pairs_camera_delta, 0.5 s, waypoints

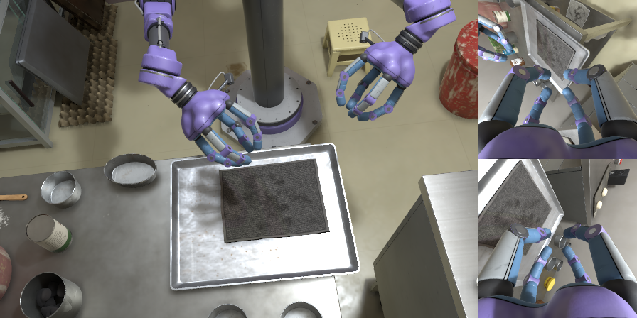R 17 -16 1009, 72 66 22, -15 45 -88, 42, tips 0 -31 179, 31 0 179, 0 31 179, -31 0 179. L 287 -130 1069, -55 73 41, 15 -39 91, 42, tips 0 31 179, 31 0 179, 0 -31 179, -30 0 179. Camera 1094, -10 -47 -88

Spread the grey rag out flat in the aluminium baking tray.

done
